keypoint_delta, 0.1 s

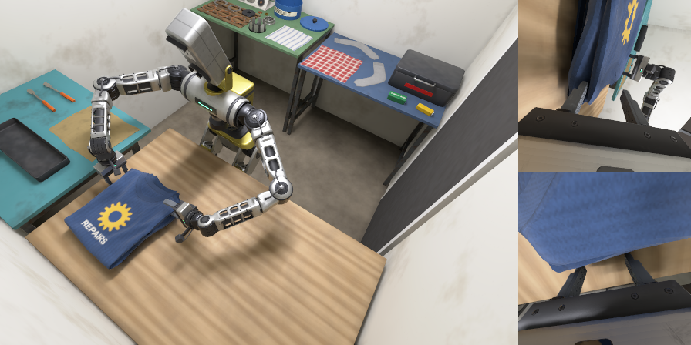R -531 1029 699, 0 100 0, -58 0 -81, 70. L -268 980 534, -77 37 51, -31 -93 21, 60. Base. Camera 1841, 7 80 60, 100 -8 0

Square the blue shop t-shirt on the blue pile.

R500500500 L491500505501499501501499502 B500500500
